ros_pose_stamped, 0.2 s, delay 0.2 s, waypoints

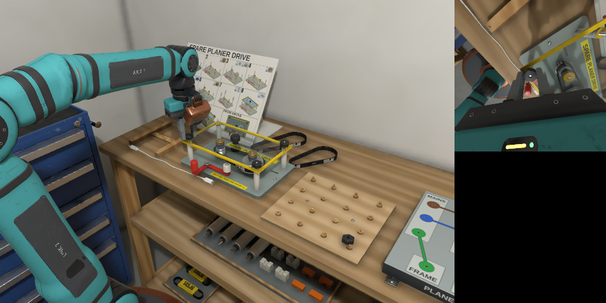R 490 -17 104, 0 0 -100, 86 -52 0, 25. Camera -298 -589 612, 75 42 -51, 46 -89 -5
pose: {position: {x: 0.4903, y: -0.0173, z: 0.1039}, orientation: {x: 0.871, y: 0.491, z: 0.000, w: 0.000}}
gripper: {position: 0.0252}

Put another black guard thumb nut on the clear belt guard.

pose: {position: {x: 0.4906, y: -0.0180, z: 0.1029}, orientation: {x: 0.984, y: 0.177, z: -0.001, w: 0.000}}
gripper: {position: 0.0000}
